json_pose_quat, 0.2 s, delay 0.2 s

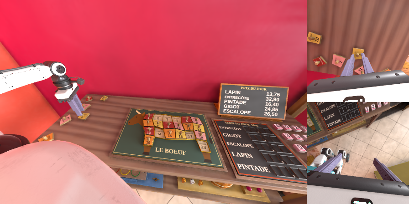R 335 -382 269, 0 0 -100, 0 -100 0, 128. L 248 663 47, 0 1 -100, -66 -75 -1, 28. Base. Head 36 38. Camera 140 51 468, 64 46 -62, 59 -81 0
{"right": {"position": [0.335, -0.382, 0.269], "rotation": [0.000, -1.000, 0.001, 0.000], "gripper": 0.128}, "left": {"position": [0.248, 0.663, 0.047], "rotation": [0.003, -0.935, 0.355, 0.000], "gripper": 0.028}, "base": [0.000, 0.000, 0.000], "head": [0.628, 0.663]}

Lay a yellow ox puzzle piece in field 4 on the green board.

{"left": {"position": [0.249, 0.664, 0.028], "rotation": [-0.001, -0.935, 0.355, 0.003]}, "head": [0.626, 0.663]}
